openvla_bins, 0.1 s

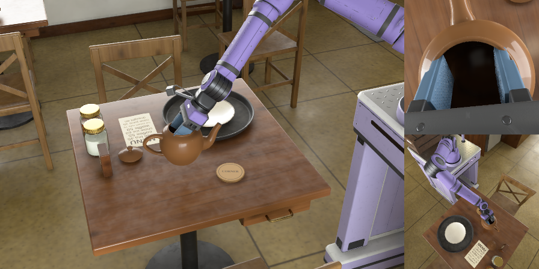R -73 -13 1526, -62 70 36, -18 -57 80, 47. Camera 1798, -2 -81 -59

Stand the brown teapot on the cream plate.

133 117 143 128 131 131 169
